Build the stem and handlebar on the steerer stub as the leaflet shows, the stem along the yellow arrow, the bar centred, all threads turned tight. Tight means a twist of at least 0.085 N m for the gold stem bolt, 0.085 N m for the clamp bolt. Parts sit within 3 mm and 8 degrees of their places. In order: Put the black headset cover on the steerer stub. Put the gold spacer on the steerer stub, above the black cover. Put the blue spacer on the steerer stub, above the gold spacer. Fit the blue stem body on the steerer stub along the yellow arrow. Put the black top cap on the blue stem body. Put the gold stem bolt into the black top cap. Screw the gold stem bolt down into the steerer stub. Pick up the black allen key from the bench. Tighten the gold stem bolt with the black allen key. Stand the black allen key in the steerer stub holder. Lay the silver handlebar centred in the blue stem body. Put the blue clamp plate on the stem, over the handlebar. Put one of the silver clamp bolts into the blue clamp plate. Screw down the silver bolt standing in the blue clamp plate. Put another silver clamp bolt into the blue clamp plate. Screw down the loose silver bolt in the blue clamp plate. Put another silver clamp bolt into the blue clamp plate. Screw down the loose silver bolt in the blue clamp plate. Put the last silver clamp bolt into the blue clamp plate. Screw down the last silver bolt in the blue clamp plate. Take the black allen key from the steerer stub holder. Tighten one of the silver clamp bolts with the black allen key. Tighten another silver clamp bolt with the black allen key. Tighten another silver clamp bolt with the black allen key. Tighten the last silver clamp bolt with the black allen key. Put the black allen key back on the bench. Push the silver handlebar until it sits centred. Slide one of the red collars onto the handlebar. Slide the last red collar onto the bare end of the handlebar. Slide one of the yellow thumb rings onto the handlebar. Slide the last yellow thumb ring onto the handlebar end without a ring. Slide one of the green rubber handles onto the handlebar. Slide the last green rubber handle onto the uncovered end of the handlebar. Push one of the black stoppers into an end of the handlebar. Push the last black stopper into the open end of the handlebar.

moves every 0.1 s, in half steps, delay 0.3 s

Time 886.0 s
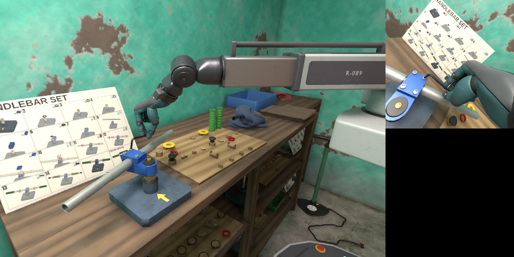C521 R465567413495600496413497549003t515536622i524555621m506555623r491532579l482532570e519517407

Rr500499496l501499496
Rr500499496l501499497
Rr500499496l501500497
R501498501501500499500t501510497i499495499m499495498r500499496l501500498
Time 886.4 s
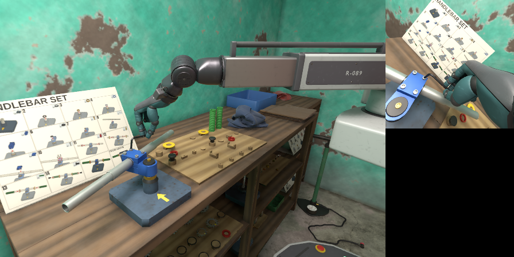C521 R465567413495600496413497549002t515539622i523556621m506555623r491531575l483531566e519517407

R500494500504500496500t502514495i499493498m499492497r500499496l501500497
R497492500507500493500t502515494i499492497m499492496r500499496l501500497
R497494500509500492500r500499496l501500497
R497494497509500492500r500499496l500500498
R497494497509500492500i498493498r500500496l500500498
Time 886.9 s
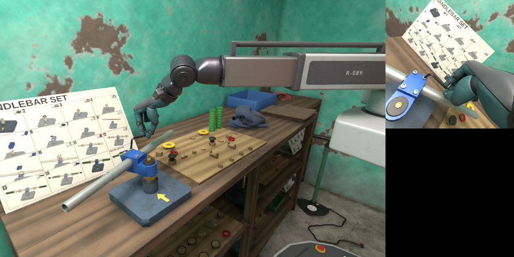C521 R465566412497600499413498549000t515539622i523555621m506554623r492529570l483531561e517516405

R499494499509500492500
R497492500509500492500
R497494500507500493500r500500497
hold
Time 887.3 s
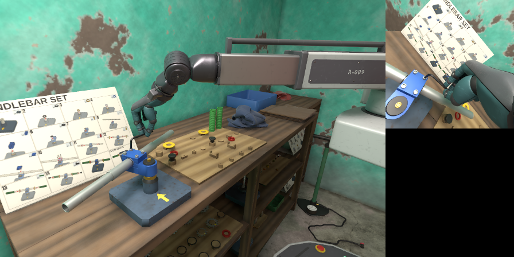C521 R464565412502600505413500549000t515539622i524555621m506553622r492528567l483530558e515514402

hold
hold
R500498503
hold
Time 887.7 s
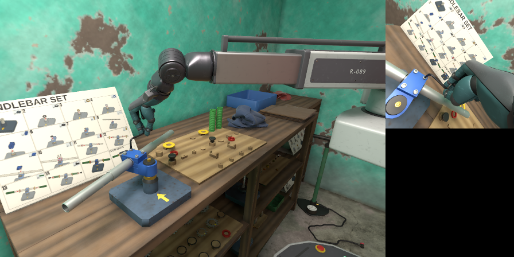C521 R464565411507599510413501549000t515539622i523554621m506553622r492528565l483531557e512513400

R500496503500496500500
R498496504500494500500
R501496504500502500500
R504496502499510501500
R501496501499502501500t500515494
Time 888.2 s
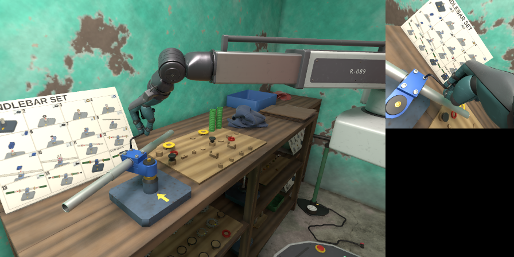C521 R464564411507599510412501547000t515539622i523554621m506553622r492528564l483531557e512513400

R498498504500494500500
R500498503499498499500
R501496501499504499500
hold
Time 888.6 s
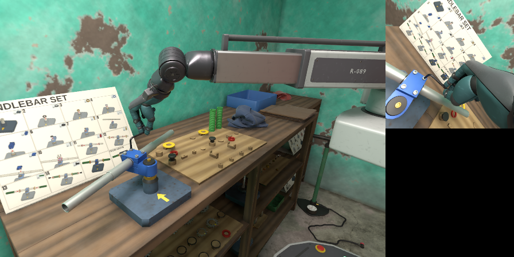C521 R464564411506599509412501548000t515539622i523554621m506553622r492528564l483531557e512512400

R501498504500500500500
R501498504500498500500
hold
hold
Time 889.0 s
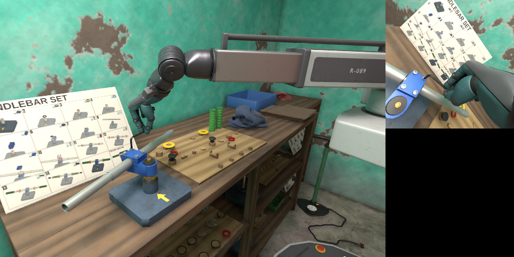C521 R464563411507599509413502549000t514539622i523554621m506554622r492528564l483531557e512512400

R500488503
R500480503
R501486501
R501494501
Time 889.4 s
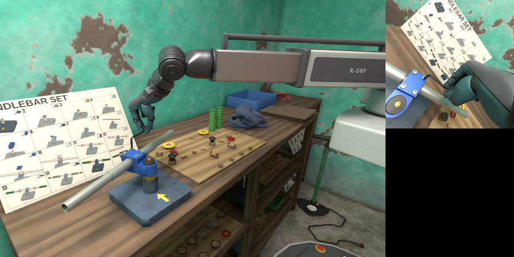C521 R464563411507599509413502549000t514539622i523554621m506554622r492528564l483531557e512512400

hold
hold
R497492503500492497500
R496488501497484494500
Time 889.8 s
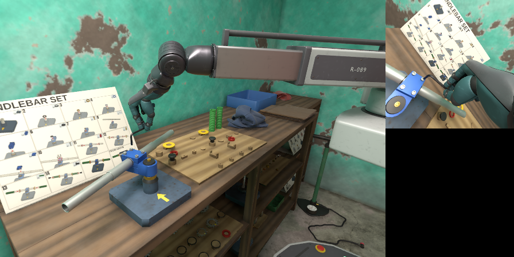C521 R464560411507599509413502549000t514539622i523554621m506554622r492528564l483531557e512509400

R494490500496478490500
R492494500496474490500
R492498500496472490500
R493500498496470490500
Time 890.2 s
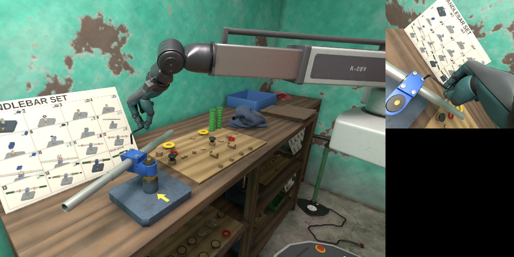C521 R463559411509599509409505541000t514539622i523554621m506554622r492528564l483531557e510507402

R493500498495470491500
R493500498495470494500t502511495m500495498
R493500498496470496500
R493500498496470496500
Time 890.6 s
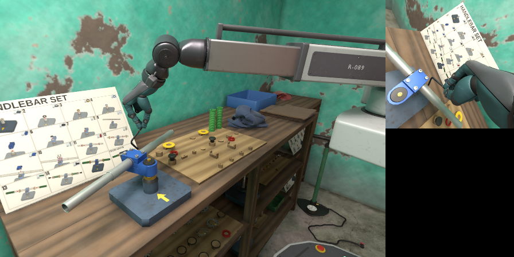C521 R462559410515598509403513520000t514543620i523551620m505551621r492528564l483531557e507505407

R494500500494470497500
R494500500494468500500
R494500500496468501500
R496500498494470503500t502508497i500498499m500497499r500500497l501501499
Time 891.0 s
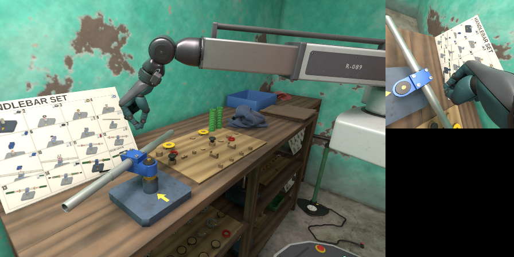C521 R460559409517598510401517500000t515543620i523551620m506551621r492528564l483531557e505505410

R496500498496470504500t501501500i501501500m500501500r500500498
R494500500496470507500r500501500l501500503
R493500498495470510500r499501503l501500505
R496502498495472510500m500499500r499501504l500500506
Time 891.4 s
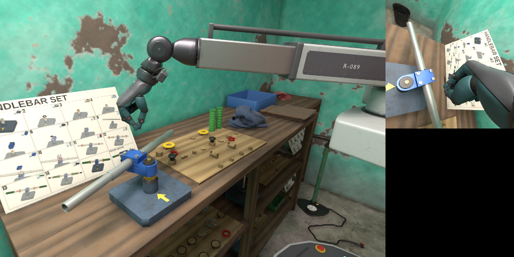C521 R459559408513599510405515472000t515543620i523551620m506551622r492528564l483531556e503506416

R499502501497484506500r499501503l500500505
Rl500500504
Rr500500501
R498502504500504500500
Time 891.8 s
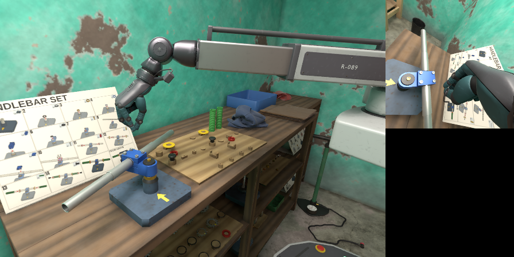C521 R457559407504599510412508452000t515543621i524552621m506552622r492529568l483531560e503507419

R491512505499514496500t500495501i501506502m501506501r500500502l501500503
R483524508499524493500t500485501i501514502m500512500r500501503l500500505
R477530511499532493500t500480501i500514502m500515500r500501503l500500505
R476534512499536493500i499515501m500516500r500501503l500500504
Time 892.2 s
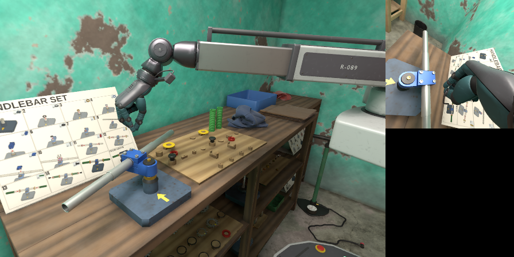C521 R457560407505599509411508454000t515542621i524553621m506552622r492530570l483531562e502508419

R477536513499536493500r500501503l500501502
R476536512500538494500r500501503l500501502
R476534512500538497500l500501502
R476536512501536499500l500501502
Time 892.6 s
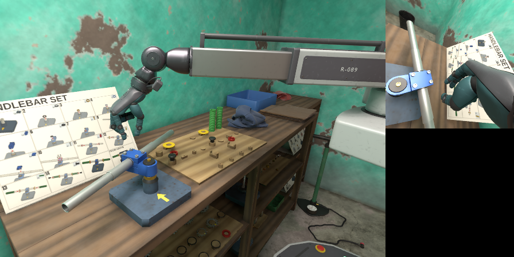C521 R452567409513599506404514477030t515524622i524569623m506569623r492531575l482530567e496514417

R477536513500538500500l500501502
R477536513500538503500
R477538513501536504500
R476538512501536504500
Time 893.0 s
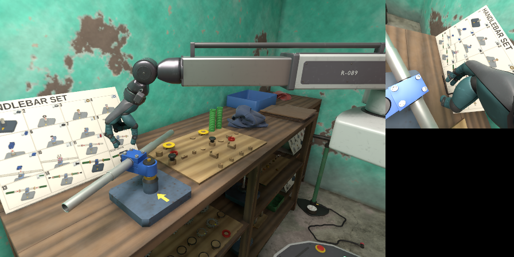C521 R447576411517599502402517505036t515522622i524573623m506573623r492532578l482532569e490520413

R474538513501538507500
R476542512501536510500
R480550511501532510500
R483554511500528508500
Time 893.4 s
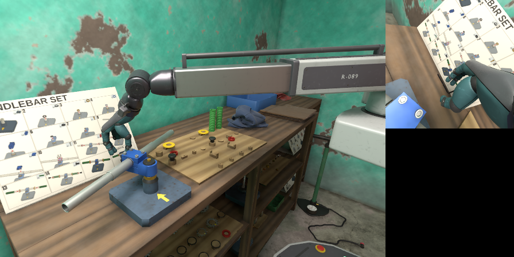C521 R442583413515599498406515530036t515522622i524573623m506573623r492532578l482532570e487526411

R488550508500518506500
R496540504
R500520503501502501500
hold
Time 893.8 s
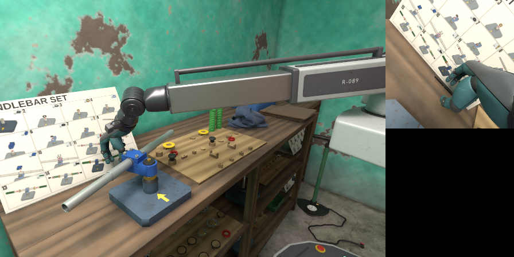C521 R436596416507600495416509554036t515522622i524573623m506573623r492532578l482532570e483540408

hold
R500508503
R498518504
R498518504
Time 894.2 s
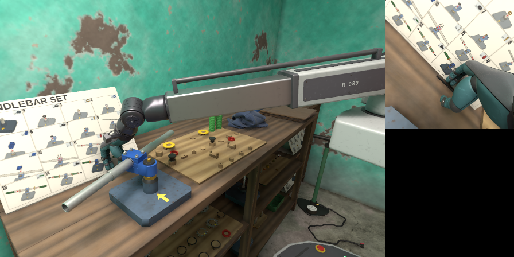C521 R436600416506600496417508556036t515522622i524573623m506573623r492532578l482532570e483542407

R500514506
R506510503497490497500
R508504500496480496500
R513502499496476496500
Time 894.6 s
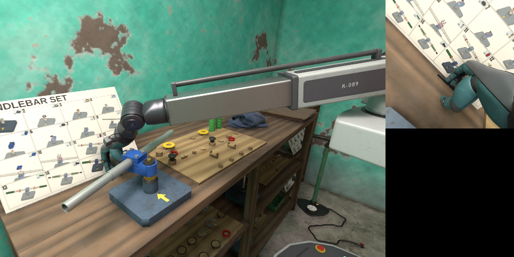C521 R436603416506600496417508556036t515522622i524573623m506573623r492532578l482532570e483545407

R513504499496476496500
R514504498496476496500i500499500
R516504496495474494500m500501501
R517504498496474493500
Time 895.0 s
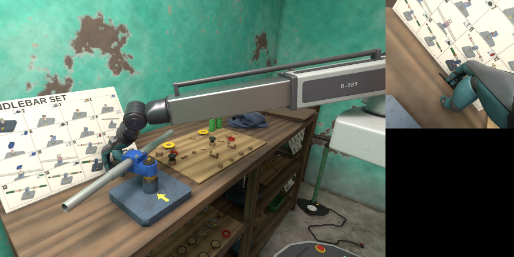C521 R438603416509599495411510543036t515522622i524574623m506573623r492532578l482532570e485545411

R518504499496476493500i500498500
R520504501496476493500
R520504501497474494500
R520504501499474496500
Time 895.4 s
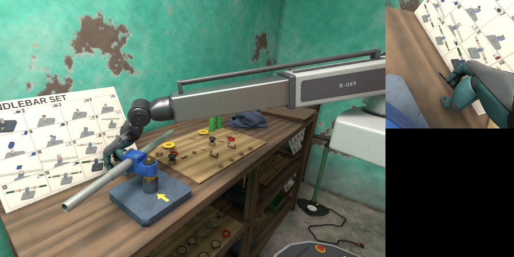C521 R441603415513599495404514526037t515522622i524574623m506573623r492532578l482532570e487544415

R520504501497476497500i500498500
R520504503497476497500
R520504506497474497500
R520504506499474499500i500498499
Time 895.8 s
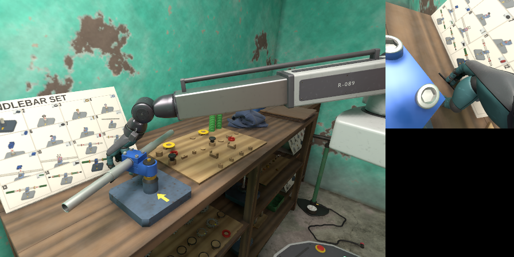C521 R445603415516599497402517507036t515522622i524573623m506573623r492532578l482532570e489544419

R520504506499476499500
R520504506497476497500
R518504508497474497500
R518504511499474499500
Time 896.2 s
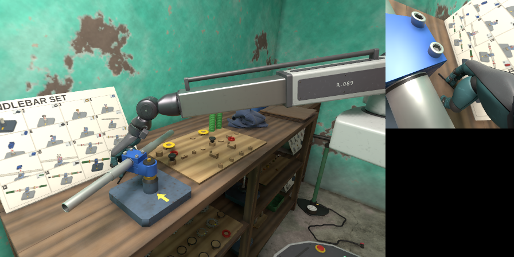C521 R448603415517599498402517491036t515522622i524573623m506573623r492532578l482532570e491544422

R517502509499476499500i501500500
R508490506
R500476503500496497500i500501501
R497466500
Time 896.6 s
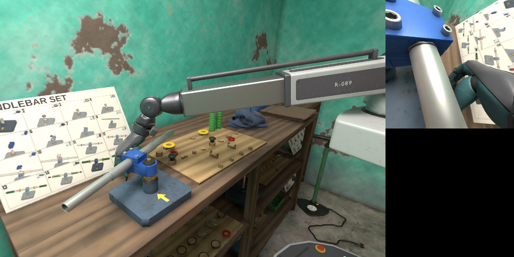C521 R452603417517599501406516470035t515522622i524572622m506573623r492532578l482532570e493544428

R497468500
R499480501
hold
hold
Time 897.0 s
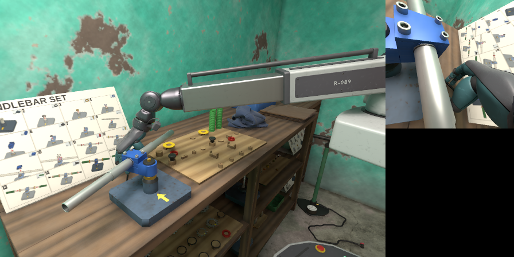C521 R452599417518598502407518467036t515522622i524573623m506574623r492532578l482532570e493540428

hold
Rt500499500i500502500m500499499
Rt499493501i498510500m499492497
Rt499481502i496520499m498482490
Rt500474500i496526496m499469474
Rt501476499i495521495m501473473
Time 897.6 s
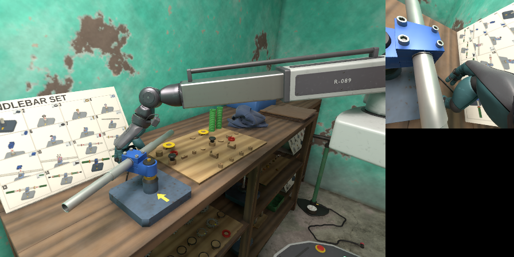C521 R452596417518598502407518467037t515522622i524574623m506573623r492532578l482532570e492538428

Rt501484498i495512496m501483479
hold
Rm500497493
Rm500498494
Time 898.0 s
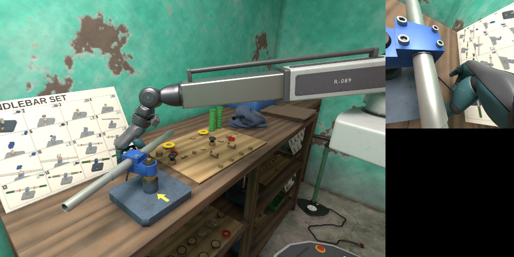C521 R452596417518598502407518467061t515495623i518601620m505541597r492532578l482532570e492538428

Rt500504500i500497501
Rt500507500i500494502
Rt500510500i500491503
Rt499511500i499490503
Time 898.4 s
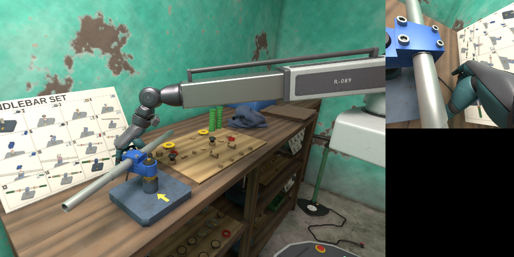C521 R452596417518598502407518467065t515490622i516603619m506537588r492532578l482532570e492538428

Rt500510497i500490497
Rt500511489i500489491
Rt500510487i500489485
Rt500509488i501490486
